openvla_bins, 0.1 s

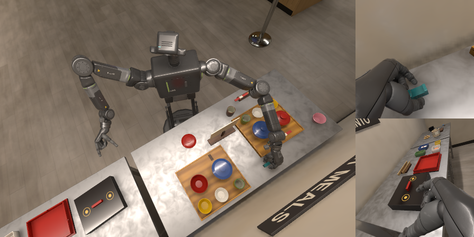R -428 193 1021, 50 86 12, -85 51 -13, 67, tips 15 -9 124, 15 102 125, 6 44 74, -10 40 66, -22 40 59. L 599 304 1109, -21 59 78, -51 -75 42, 19, tips 15 -23 125, 15 -70 126, 6 -44 75, -10 -40 66, -21 -39 59. Base. Camera 1215, -10 -41 -91

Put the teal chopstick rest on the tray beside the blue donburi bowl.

128 128 128 128 128 128 177 128 128 128 128 128 128 128 128 128 128 128 128 128 128 128 128 128 128 128 128 128 50 128 128 128 128 128 128 128 128 128 128 128 128 128 128 128 128 128 128
